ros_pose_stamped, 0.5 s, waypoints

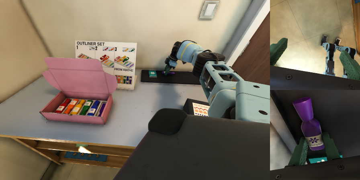R 436 -787 24, 26 9 -96, -58 81 -8, 32. L 363 340 185, 0 0 -100, 0 -100 0, 110. Base. Head -52 40. Camera 188 -67 433, 48 -60 -64, -78 -62 0
right_pose: {position: {x: 0.4363, y: -0.7873, z: 0.0238}, orientation: {x: -0.306, y: 0.942, z: 0.001, w: 0.136}}
right_gripper: {position: 0.0322}
left_pose: {position: {x: 0.3633, y: 0.3396, z: 0.1854}, orientation: {x: 1.000, y: 0.000, z: 0.000, w: 0.000}}
left_gripper: {position: 0.1100}
base: {forward: 0.0000, left: 0.0000, turn_left: 0.000}
head: {pan: -0.901, tilt: 0.697}

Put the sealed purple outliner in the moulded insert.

right_pose: {position: {x: 0.4306, y: -0.7713, z: 0.0719}, orientation: {x: -0.378, y: 0.915, z: -0.015, w: 0.141}}
right_gripper: {position: 0.0268}
left_pose: {position: {x: 0.3631, y: 0.3393, z: 0.1855}, orientation: {x: 1.000, y: 0.000, z: 0.000, w: 0.000}}
base: {forward: 0.0001, left: -0.0001, turn_left: 0.000}
head: {pan: -0.900, tilt: 0.697}
